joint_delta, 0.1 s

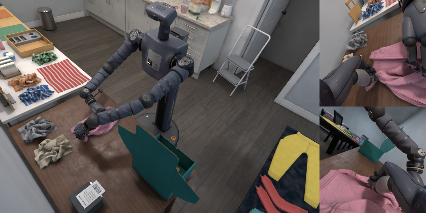R joints 38 21 -41 72 101 -66 -74, 533 -8 47, -3 50 -87, 1 87 50, 0, tips 14 41 124, 22 49 125, 4 49 126, -13 47 122, -28 49 109. L joints 70 1 -70 26 91 -55 -46, 692 2 34, -6 0 -100, -50 87 3, 0, tips 16 -38 126, 21 -55 127, 6 -53 126, -13 -47 122, -28 -49 109. Torso joints 703. Base. Camera 959 757 1057, -56 -43 -71, -69 72 11

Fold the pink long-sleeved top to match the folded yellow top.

R502511507508506491502501t507541475i497476487m502486492r500500500l500500500 L500500500499500500500499t506454473i497528486m499514492r500500500l500500500 B500500500
